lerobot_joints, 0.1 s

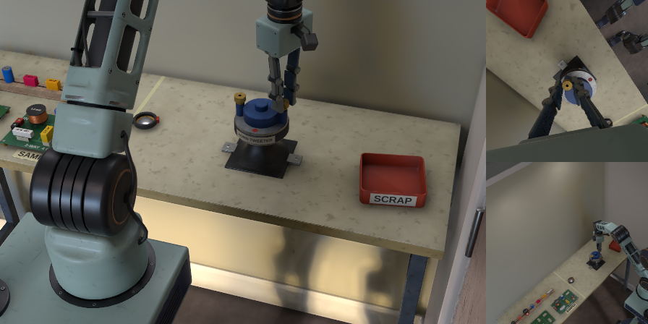R joints -3 39 -23 89 17 55 92, 565 -125 159, 0 -1 -100, -89 46 0, 23. Torso joints 377. Base. Camera -526 -402 944, 72 24 -64, 30 -95 -2
{"j1.pos": -2.8, "j2.pos": 39.3, "j3.pos": -22.9, "j4.pos": 88.6, "j5.pos": 17.0, "j6.pos": 55.4, "j7.pos": 92.2, "grip.pos": 17, "t1.pos": 376.7, "forward.pos": 0.0, "left.pos": 0.0, "turn_left.pos": 0.0}

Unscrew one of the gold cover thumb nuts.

{"j1.pos": 1.8, "j2.pos": 38.3, "j3.pos": -15.8, "j4.pos": 88.5, "j5.pos": 11.7, "j6.pos": 55.0, "j7.pos": 66.1, "grip.pos": 11, "t1.pos": 376.7, "forward.pos": 0.0, "left.pos": 0.1, "turn_left.pos": 0.0}
